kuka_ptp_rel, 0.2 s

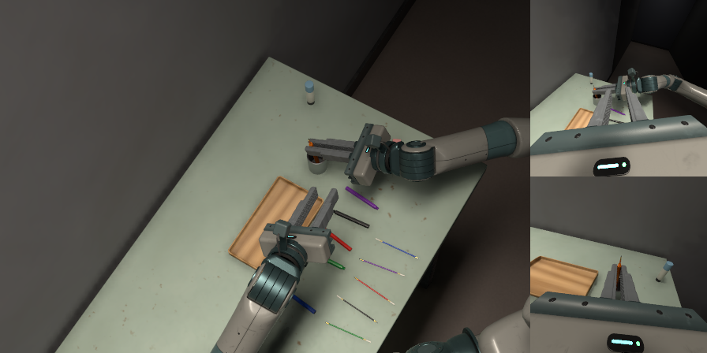R joints 82 -2 -72 97 -145 61 -129, 640 314 97, 58 71 -40, 78 -63 0, 9. L joints 39 84 19 130 -68 72 34, 440 346 285, 72 -56 -41, -48 -83 29, 32. Torso joints 453. Camera -234 492 1871, 43 -3 -90, -26 -96 -9

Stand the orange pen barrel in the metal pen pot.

R: PTP_REL {A1 -0.79, A2 0.01, A3 -0.12, A4 0.04, A5 -0.70, A6 -0.16, A7 -0.13}
R: GRIP(0.0)
L: PTP_REL {A1 0.03, A2 0.10, A3 -0.08, A4 -0.03, A5 0.05, A6 -0.09, A7 -0.03}
